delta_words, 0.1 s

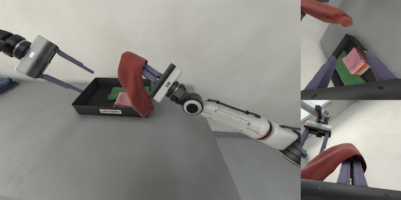R -63 143 357, -81 -39 44, 59 -61 54, 4. L -271 225 358, 69 71 15, -47 59 -66, 80. Base. Head 6 43. Camera 514, 0 68 73, 100 0 0

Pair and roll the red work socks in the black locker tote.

R right 1 down 2 near 1 tipnear 9 ccw 4 tipleft 3 close 4 L right 0 B500500500 E501500
